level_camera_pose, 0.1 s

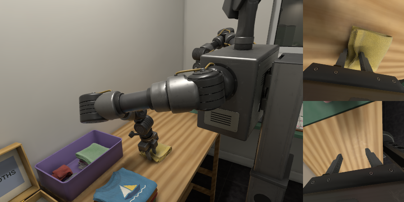R 283 480 1212, -3 100 2, 82 4 -57, 70. L -25 643 856, 14 97 21, 55 -25 80, 36. Base. Camera 662, -2 37 93, 100 4 0
R571620553497600502582504443070 L494661464514597521555475580036 B500500500

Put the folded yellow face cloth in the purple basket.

L494661465515597522555474579032
